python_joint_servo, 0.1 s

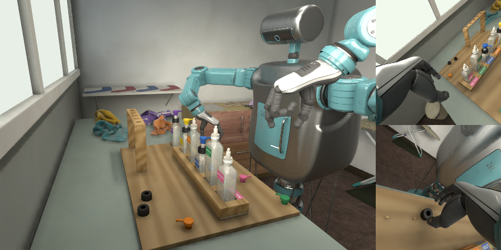R joints 99 59 -108 121 120 -76 -97, 294 -220 71, 0 0 -100, -87 49 1, 46, tips 15 16 125, 24 77 125, 6 77 125. L joints 88 91 -48 120 107 -79 20, 386 347 312, -6 -20 -98, -95 30 0, 25, tips 15 -19 124, 15 -74 125, 7 -44 74. Torso joints 299. Base. Camera 749 745 447, -32 -90 -28, -94 33 2
right.servo_j([1.719, 1.029, -1.884, 2.111, 2.092, -1.335, -1.696])
right.gripper.move(0.046)
right.move_thumb(0.015, 0.016, 0.125)
right.move_index(0.024, 0.077, 0.125)
right.move_middle(0.006, 0.077, 0.125)
left.servo_j([1.540, 1.593, -0.843, 2.100, 1.875, -1.373, 0.346])
left.gripper.move(0.025)
left.move_thumb(0.015, -0.019, 0.124)
left.move_index(0.015, -0.074, 0.125)
left.move_middle(0.007, -0.044, 0.074)
torso.move(0.299)
base.move(0.000, 0.000, 0.000)

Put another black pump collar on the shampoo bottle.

right.servo_j([1.723, 1.027, -1.897, 2.109, 2.089, -1.324, -1.700])
right.move_thumb(0.015, 0.016, 0.124)
right.move_index(0.024, 0.078, 0.125)
right.move_middle(0.006, 0.078, 0.125)
left.servo_j([1.539, 1.593, -0.844, 2.100, 1.875, -1.372, 0.346])
left.move_thumb(0.015, -0.018, 0.124)
